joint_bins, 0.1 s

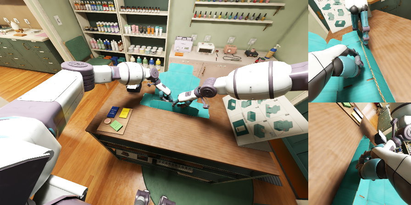R joints 112 36 -133 106 85 -20 -18, 635 -75 79, 26 -13 -96, 11 99 -11, 0, tips 45 96 117, 40 137 149, 8 50 80. L joints 84 33 -100 72 123 -56 -58, 688 88 14, -21 1 -98, -9 100 3, 0, tips 45 -96 117, 39 -137 150, 7 -50 80. Torso joints 563. Base. Head 14 49. Camera 109 21 661, 64 16 -75, 25 -97 0

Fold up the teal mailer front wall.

122 127 135 121 141 119 116 0 128 128 128 128 128 128 128 128 128 127 128 128 128 128 128 127 0 128 128 128 128 129 128 128 128 128 129 128 128 128 128 128
